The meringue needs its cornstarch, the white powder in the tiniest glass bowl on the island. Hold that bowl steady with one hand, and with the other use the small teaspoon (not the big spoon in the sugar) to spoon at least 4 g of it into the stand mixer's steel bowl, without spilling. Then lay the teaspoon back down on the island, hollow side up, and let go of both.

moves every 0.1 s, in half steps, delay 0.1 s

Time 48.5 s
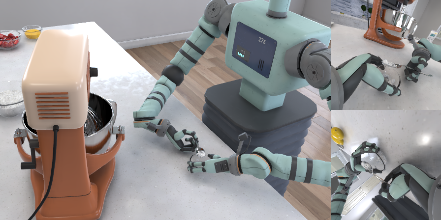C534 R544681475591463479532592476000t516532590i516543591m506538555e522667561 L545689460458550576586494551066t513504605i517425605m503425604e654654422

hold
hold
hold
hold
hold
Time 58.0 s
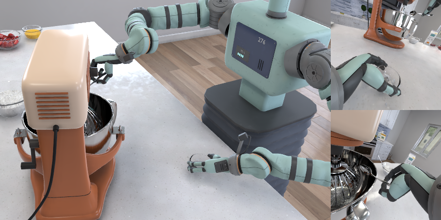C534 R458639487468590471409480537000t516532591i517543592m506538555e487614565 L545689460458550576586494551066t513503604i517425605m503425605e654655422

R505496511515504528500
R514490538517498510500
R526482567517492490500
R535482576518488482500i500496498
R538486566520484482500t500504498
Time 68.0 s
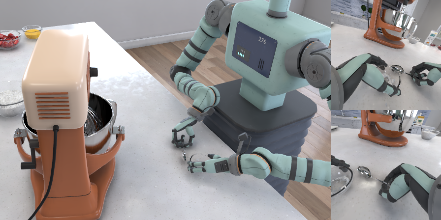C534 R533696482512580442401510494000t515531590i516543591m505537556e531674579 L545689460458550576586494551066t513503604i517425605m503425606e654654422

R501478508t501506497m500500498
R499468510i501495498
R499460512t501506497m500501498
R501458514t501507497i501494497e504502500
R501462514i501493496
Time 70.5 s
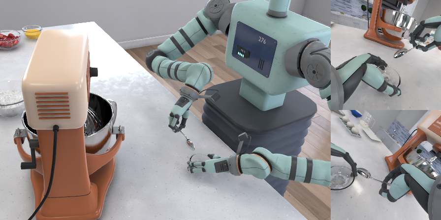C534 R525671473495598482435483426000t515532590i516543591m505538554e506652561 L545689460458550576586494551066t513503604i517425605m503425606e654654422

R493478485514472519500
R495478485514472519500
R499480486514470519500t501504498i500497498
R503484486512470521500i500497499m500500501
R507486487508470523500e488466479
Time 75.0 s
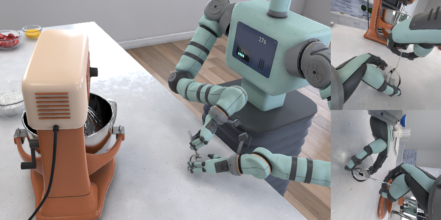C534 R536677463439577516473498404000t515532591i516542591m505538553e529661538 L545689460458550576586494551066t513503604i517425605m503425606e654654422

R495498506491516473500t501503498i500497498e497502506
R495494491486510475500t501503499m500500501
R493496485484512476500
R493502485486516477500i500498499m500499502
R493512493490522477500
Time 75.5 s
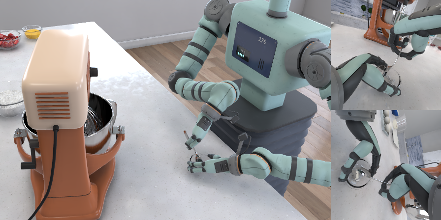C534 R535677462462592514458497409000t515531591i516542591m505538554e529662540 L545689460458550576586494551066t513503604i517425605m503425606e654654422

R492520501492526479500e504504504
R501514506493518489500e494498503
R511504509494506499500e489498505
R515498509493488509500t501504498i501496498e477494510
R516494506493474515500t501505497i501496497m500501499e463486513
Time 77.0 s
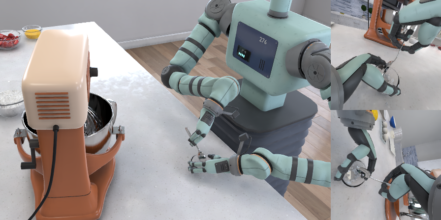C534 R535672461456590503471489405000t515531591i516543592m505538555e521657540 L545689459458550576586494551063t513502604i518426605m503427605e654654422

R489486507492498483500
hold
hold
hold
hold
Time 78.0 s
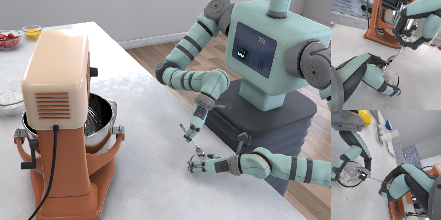C534 R533671462465594498471487405000t515531591i516543592m505538555e516656544 L545689460458550576586494551063t513502604i518426605m503427605e654655422

R500496504498500500500
hold
hold
R502498502
hold
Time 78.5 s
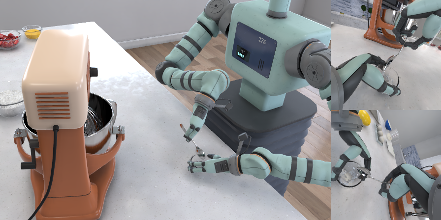C534 R533670462465594498471487405000t515531591i516543592m505538555e516656544 L545689460458550576586494551063t513502604i518426605m503427605e654655422

hold
hold
hold
hold
hold
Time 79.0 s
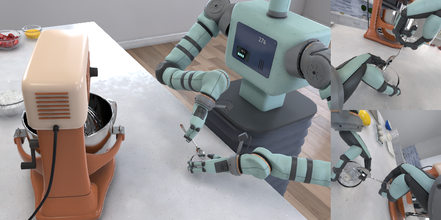C534 R533671462465594498471487405000t515531591i516543592m505538555e516656544 L545689460458550576586494551063t513502604i518426605m503427605e654655422

R504502502501506492500
R506508503501512486500
R504522502499510490500
R498534500498504496500
R496536500
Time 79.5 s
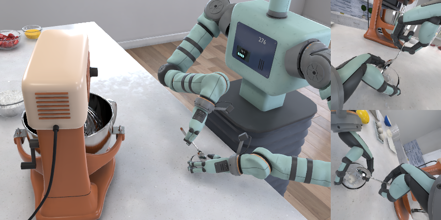C534 R534675462472596500464489407000t515531591i516543592m505538555e518658545 L545689460458550576586494551063t513502604i518426605m503427605e654655422

R498534502500500498500
R501526506503502494500
R505516513505506488500
R504510520507508485500
R506506525510510483500e509510507
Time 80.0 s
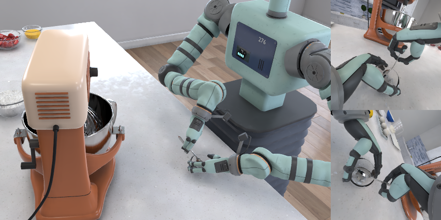C534 R534683463478598503461494408000t515531591i516543592m505538555e519660547 L545689460458550576586494551063t513502604i518426605m503427605e654655422

R508504525510510481500
R506504523512512481500
R502504516516514479500
R501502508520518478500e512496477
R502500504522520478500e491478469
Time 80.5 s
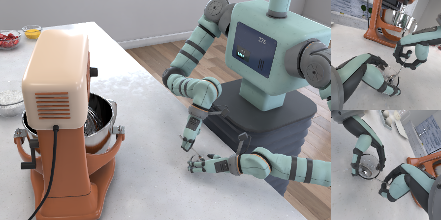C534 R536685469498599517451514414000t515531591i516543591m505538555e523663548 L545689460458550576586494551063t513502604i518426605m503427605e654655422

R500498504522520480500e475464469
R500500504522522480500e466458473
R499498506520522480500t500504498e462450474
R501498506520522478500i501496498e460446476
R501498506520522478500t500505497m500500499e464448478
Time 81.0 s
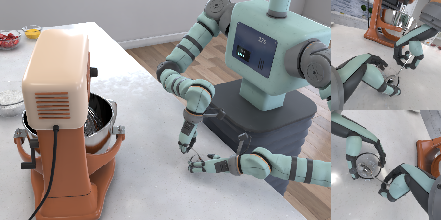C534 R536685470522591535441541431000t515531591i516543591m505538555e517654540 L545689460458550576586494551063t513502604i518426605m503427605e654654422

R499500506518522478500t501506497i501495497m500500498
R499500506518522476500t501507497i501494497
R501500508516522475500t501506497i501495497
R503500508516522477500t500503498i500497498
R503500508514522475500m500500501
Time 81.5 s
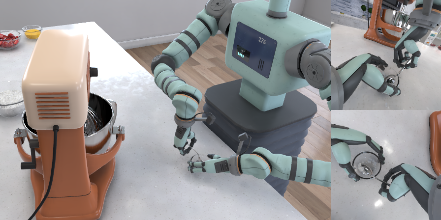C534 R537686471549576542440565453000t516532590i518543592m506538553e512646536 L545689460458550576586494551063t513502604i518426605m503427605e654655422

R503498506513522473500t500503499
R505498509513524473500m500500502
R507498509511522473500
R507496509511522473500 Lt501495501i499502500
R509496509511522473500
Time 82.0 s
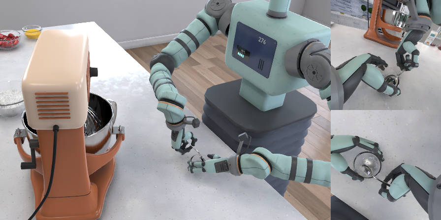C534 R540685472575555537451583474000t516531591i516543591m506537555e511645537 L545689460458550576586494551063t513502604i518426605m503427605e654655422

R509498507509522473500
R507498507507522473500e507518515
R505498509505522472500e508522519
R505498509505522470500e506522521
R505498507503522470500
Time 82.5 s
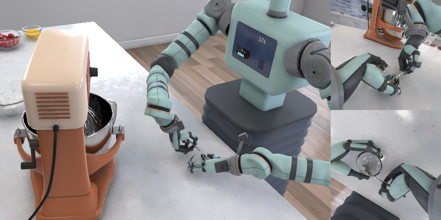C534 R542684473594528520474596490000t516531591i516543591m506537555e511650542 L545689460458550576586494551063t514501605i517426605m503427605e654654422

R505498507503522470500 Lt499496501m501502500
R505498507503522470500
R505498507503522470500
R507498507501522470500
R507496507499522470500
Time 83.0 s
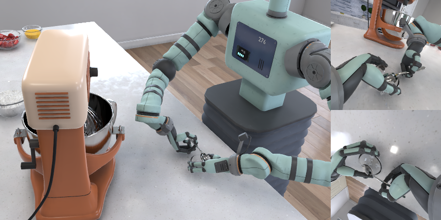C534 R544684474600500500500600495000t516531591i516543591m506537555e514656549 L545689460458550576586494551063t514502605i517426605m504427605e654654422

R507496507497520470500
R505496507497520470500
R505496507495520471500e532534527
R506494505491522473500
R504490500486522481500
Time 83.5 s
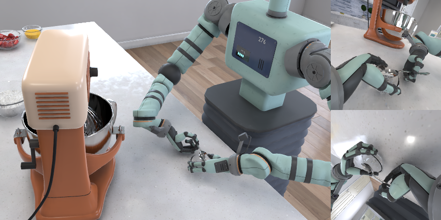C534 R545682474595474483524596489000t516531591i516543591m506537555e519663555 L545689460458550576586494551063t514502605i517426605m504427605e654654422

R500490500485520491500
R498492502490512497500
hold
hold
hold
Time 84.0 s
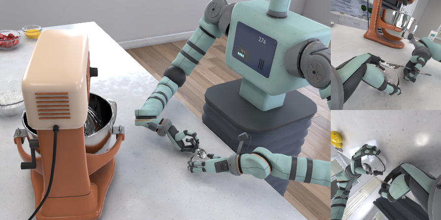C534 R545681473591466475529593478000t516531591i516543591m506537555e524668560 L545689460458550576586494551063t514502605i517426605m504427605e654654422

hold
hold
hold
hold
hold
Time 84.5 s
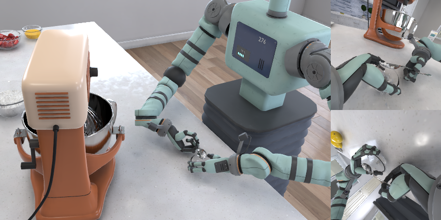C534 R545681473591466475529593478000t516531591i516543591m506537555e524668560 L545689460458550576586494551063t514502605i517426605m504427605e654654422

hold
hold
hold
R481478512500506500500
R460458522498510500500
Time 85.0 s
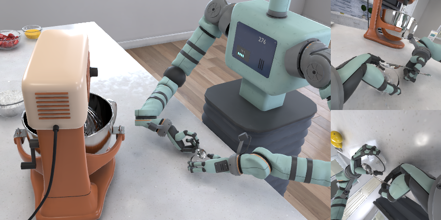C534 R545680474591466474529593478000t516531591i516543591m506537555e524668560 L545689460458550576586494551063t514502605i517426605m504427605e654654422

R447446527498512500500
R443440531498512500500t500504498
R441440533498514498500t500505497
R437442532498514498500i501496498m500500499e474482536
R433444532498516500500t500506497i501495498m500500498e477482534
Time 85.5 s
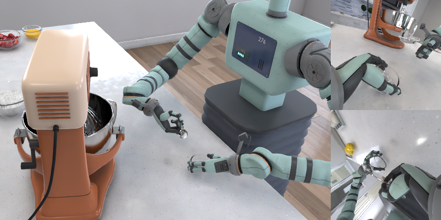C534 R529666481587466463526593474000t515532590i516543591m506537555e516664571 L545689460458550576586494551063t514502605i517426605m504427605e654654422

R429446533498518500500t500506497i501494497e474480536
R424450535498520500500t500507496e476478538
R422456537500522500500i501494496e480478538
R420458537500524500500t500506497i501495497
R420458537500526502500t500505498
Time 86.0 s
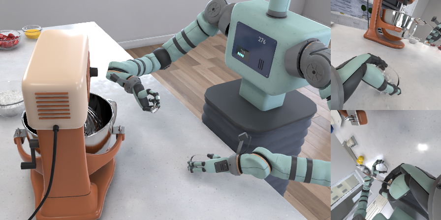C534 R508653489578466448520593469000t515532590i516543591m506537553e510659581 L545689460458550576586494551063t514502605i517426605m504427605e654654422

R420458537500526502500t501504498i501496498
R420458535500524502500t500502499i500497499
R420458535500524502500m500500501e486478521
R421460533500524500500
R422462519500524502500t500504498i501496498
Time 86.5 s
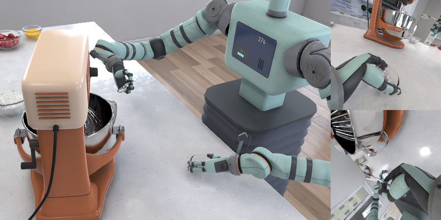C534 R485642498564468430510594466000t515531590i516543592m506537553e505651589 L545689460458550576586494551063t514502605i517426605m504427605e654654422

R428468499502520504500t500505498i501496497
R442482474503514506500i501495497
R456494452505508509500t501506497i501495496m500500499
R467500441505502509500t501507497i501494497
R475500441507500509500i501494496
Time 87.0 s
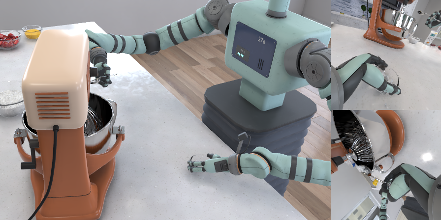C534 R467637493556473422501595468000t515532590i516542591m506537554e499644584 L545689460458550576586494551062t514502605i517426605m504427605e654654422

R482500454511502515500
R489500471514502523500
R495498489517500530500
R498496500519500532500t501505497i500495497e492482497
R500494502519500532500t501504498
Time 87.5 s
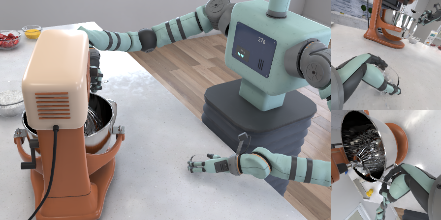C534 R463639484560494420482596480000t515532590i517542591m506537553e494637575 L545689460458550576586494551062t514502605i517426605m504427605e654654422

R500494502519500532500t501502499i500497499
R500494502519500532500m500500501
R500494502519500532500t500503499
R500494504519500532500m500500502
R500496504519500532500
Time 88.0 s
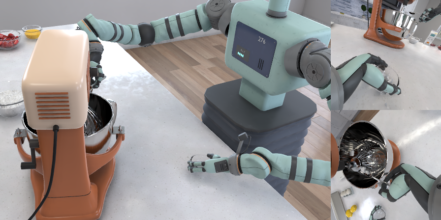C534 R462639484556529422451587498000t515531591i516543592m506537554e491630576 L545689460458550576586494551062t514502605i517426605m504427605e654654422

R500496502517500532500
R500494502517500532500
R500494502519500532500
R502494502519500532500
R502496502519500532500e497490492
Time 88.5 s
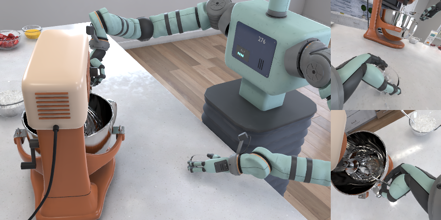C534 R461639485542557430427568512000t515531591i516543592m506537555e490625576 L545689460458550576586494551062t514502605i517426605m504427605e654654422

R502496502519500532500
R502494500517504532500
R500494502517506532500
R502492502517506532500
R502494502517506532500
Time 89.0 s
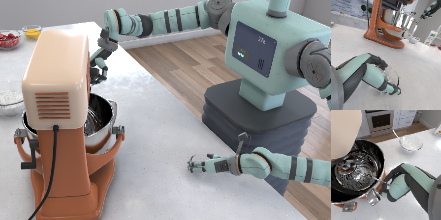C534 R460639485519578441411540524000t515531591i516543592m506537555e489622574 L545689460458550576586494551062t514502605i517426605m504427605e654654422

R502494502515506532500i500496497
R502494502515506532500i500497497
R502494502517506534500i501496497
R502494500517506534500t501505497m500500499
R502496500517506532500i501495497
